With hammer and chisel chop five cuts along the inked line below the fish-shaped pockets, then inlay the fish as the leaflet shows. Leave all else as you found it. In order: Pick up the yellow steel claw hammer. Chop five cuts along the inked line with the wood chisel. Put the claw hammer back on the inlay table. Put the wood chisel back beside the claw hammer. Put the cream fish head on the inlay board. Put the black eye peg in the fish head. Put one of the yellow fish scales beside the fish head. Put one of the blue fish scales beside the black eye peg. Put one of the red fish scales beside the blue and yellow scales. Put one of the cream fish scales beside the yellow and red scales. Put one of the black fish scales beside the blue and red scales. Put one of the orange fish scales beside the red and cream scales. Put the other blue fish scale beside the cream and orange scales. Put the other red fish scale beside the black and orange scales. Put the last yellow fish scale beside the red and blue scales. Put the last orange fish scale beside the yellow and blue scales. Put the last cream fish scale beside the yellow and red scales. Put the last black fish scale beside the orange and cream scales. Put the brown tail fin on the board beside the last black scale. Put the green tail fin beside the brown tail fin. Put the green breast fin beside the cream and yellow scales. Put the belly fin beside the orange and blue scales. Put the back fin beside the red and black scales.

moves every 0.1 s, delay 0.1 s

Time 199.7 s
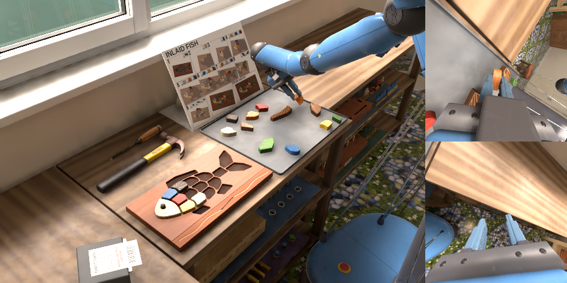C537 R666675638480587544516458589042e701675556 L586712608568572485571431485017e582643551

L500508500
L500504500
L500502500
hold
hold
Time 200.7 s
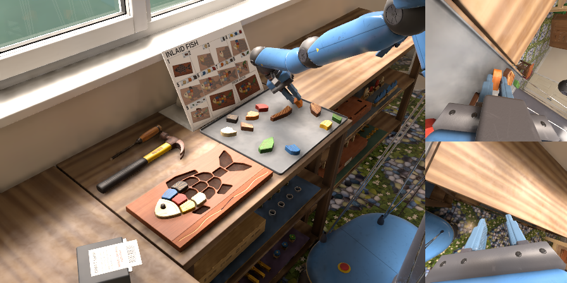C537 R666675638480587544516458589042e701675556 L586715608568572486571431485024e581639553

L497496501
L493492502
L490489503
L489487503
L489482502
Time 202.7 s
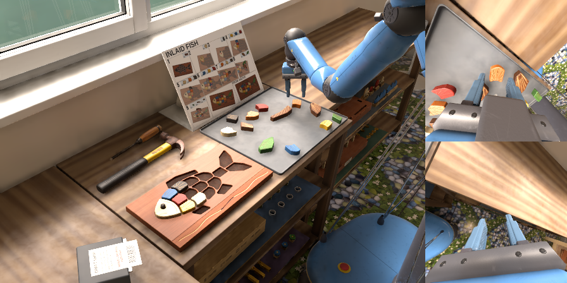C537 R666675638480587544516458589042e701675556 L584710609510599497596490476048e602662534

L501507498501500505500
hold
hold
hold
L501505501500499500500
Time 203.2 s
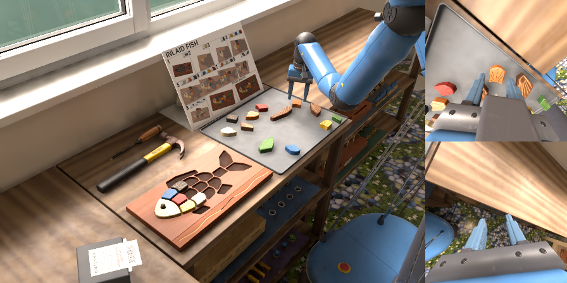C537 R665675638480587544516458589042e701675556 L585713608500600500597500475048e605664531

L501510501500498499500
L501511501
L500509500
hold
L500501500
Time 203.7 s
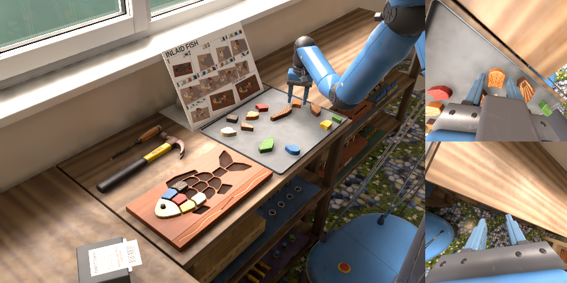C537 R665675638480587544516458589042e701675556 L586717608501600500597499477048e605664531

hold
hold
L500500500500500500494
hold
hold
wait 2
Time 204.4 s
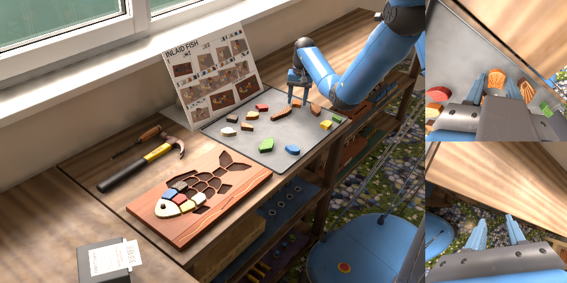C537 R666675638480587544516458589042e701675556 L586718608501600500597499477042e605664531

L500499500500500500494
hold
L500500500501500500494
hold
hold
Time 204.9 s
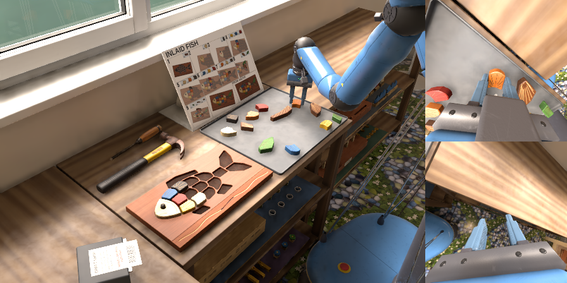C537 R666675638480587544516458589042e701675556 L586718608501600501597499477034e605665531

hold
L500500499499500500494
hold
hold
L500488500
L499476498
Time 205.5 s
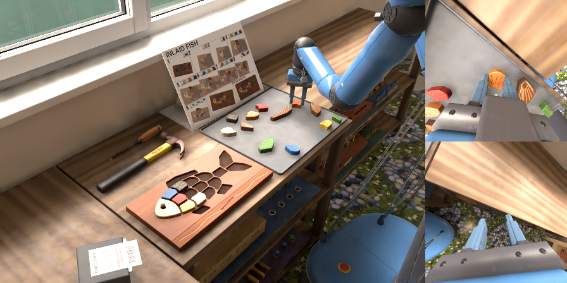C537 R666675638480587544516458589042e701675556 L586717608501600500597499477034e605664531

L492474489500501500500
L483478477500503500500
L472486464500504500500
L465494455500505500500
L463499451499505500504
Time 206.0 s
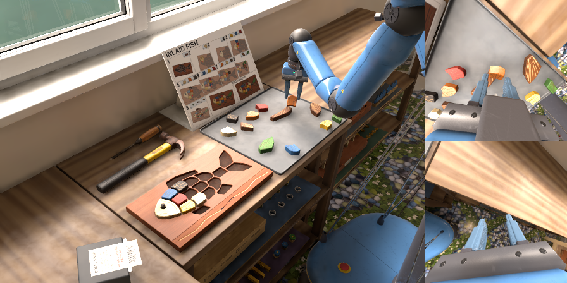C537 R666675638480587544516458589042e701675556 L576706596501600501596499472031e603667525

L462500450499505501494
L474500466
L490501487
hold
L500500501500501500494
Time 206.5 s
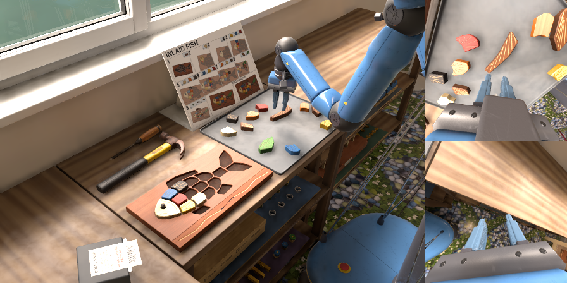C537 R666675638480587544516458589042e701675556 L564706579500600500594500467022e602671513

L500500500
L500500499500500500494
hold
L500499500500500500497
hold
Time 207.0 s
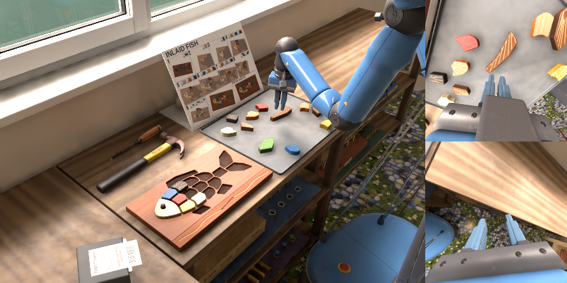C537 R665675638480587544516458589042e701675556 L564706579500600500594500466006e602671513

L500500501500500500497
hold
L502500502501496499540
L504502506503489497540
L507503511505482495540
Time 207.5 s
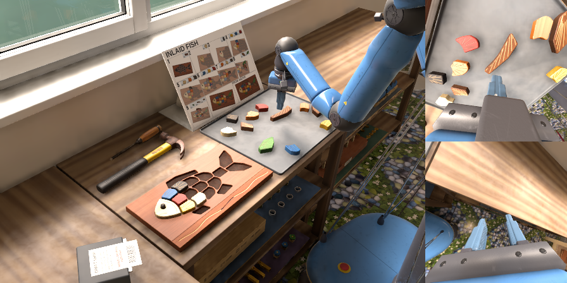C537 R666675638480587544516458589042e701675556 L564706580502600501596499471000e602671513

L510503515506477492540
L511503516505474490540
L511501516504473489500
L512499515503474488500
L513498513501475486500
